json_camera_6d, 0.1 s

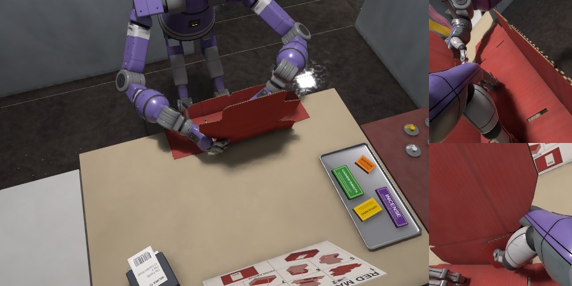R 40 -18 1220, 85 -3 53, 32 83 -46, 4, tips 15 41 121, 21 61 124, 4 60 124, -13 60 122. L 170 -104 1314, 8 66 75, 92 -34 19, 96, tips 16 11 122, 22 -107 124, 4 -106 125, -13 -107 122. Base. Camera 1889, -2 -52 -86
{"right": {"position": [0.040, -0.018, 1.220], "rotation": [0.429, -0.560, -0.709, 0.319, 0.828, -0.460], "gripper": 0.004, "thumb": [0.015, 0.041, 0.121], "index": [0.021, 0.061, 0.124], "middle": [0.004, 0.060, 0.124], "ring": [-0.013, 0.060, 0.122]}, "left": {"position": [0.170, -0.104, 1.314], "rotation": [-0.380, -0.674, 0.633, 0.921, -0.337, 0.195], "gripper": 0.096, "thumb": [0.016, 0.011, 0.122], "index": [0.022, -0.107, 0.124], "middle": [0.004, -0.106, 0.125], "ring": [-0.013, -0.107, 0.122]}, "base": [0.000, 0.000, 0.000]}

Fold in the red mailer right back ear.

{"right": {"position": [0.039, -0.019, 1.222], "rotation": [0.438, -0.562, -0.701, 0.325, 0.826, -0.460], "gripper": 0.000, "thumb": [0.015, 0.044, 0.120], "index": [0.021, 0.057, 0.123], "middle": [0.004, 0.059, 0.123], "ring": [-0.013, 0.059, 0.121]}, "left": {"position": [0.169, -0.100, 1.325], "rotation": [-0.376, -0.687, 0.622, 0.923, -0.340, 0.182], "gripper": 0.096, "thumb": [0.019, 0.009, 0.123], "index": [0.021, -0.107, 0.124], "middle": [0.006, -0.106, 0.126], "ring": [-0.013, -0.107, 0.122]}, "base": [0.000, 0.000, 0.000]}
